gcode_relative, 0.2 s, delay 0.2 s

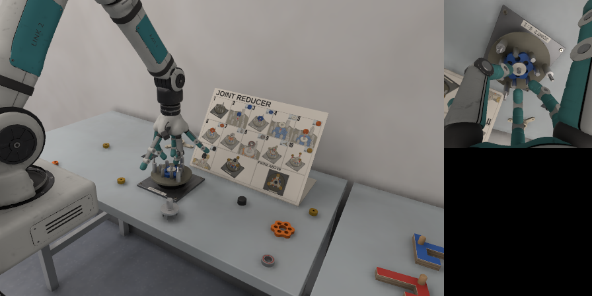R 522 -11 98, 0 -1 -100, 41 91 -1, 36, tips 0 -26 146, 111 -36 131, 15 21 147, -16 21 146, -109 -36 132. Base. Camera -175 -571 565, 79 43 -43, 50 -86 5

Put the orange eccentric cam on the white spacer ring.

G91 G1 X-10.1 Y30.5 Z7.8 A0.3 B-6.0 C3.8 S23.6
M100 (thumb) 0.0 0.0 0.9
M100 (index) 1.2 -0.3 -1.0
M100 (middle) -0.2 0.3 0.9
M100 (ring) 0.1 -1.2 0.9
M100 (little) 0.1 -0.1 0.0
